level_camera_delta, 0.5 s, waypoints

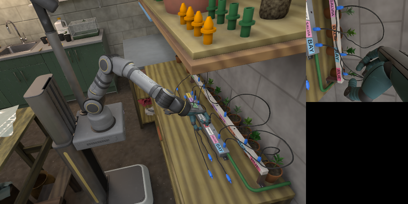R 142 580 551, 34 80 -50, 87 -7 49, 11, tips 15 23 90, 15 56 92, 6 37 62. Base. Camera 814, -8 60 80, 99 13 0

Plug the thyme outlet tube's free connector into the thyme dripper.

R520697429507534511499t500500500i500500500m500500500 B500500500
